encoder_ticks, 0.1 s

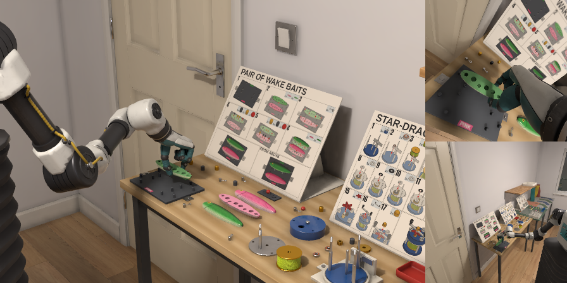R joints 14 19 83 -3 -67 37, 506 -418 52, 0 0 -100, 81 -59 0, 17, tips 16 24 124, 15 67 126, 6 45 62, -10 43 56, -22 42 51. Torso joints 443. Base. Camera -1149 -928 837, 90 22 -38, 23 -97 -2
2203,2260,2994,2010,1291,2474,17,16,24,124,15,67,126,6,45,62,-10,43,56,-22,42,51,443,0,0,2048

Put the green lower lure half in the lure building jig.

2215,2244,2953,1977,1313,2499,2,17,42,119,18,48,120,6,45,62,-10,43,56,-21,42,51,443,0,0,2048
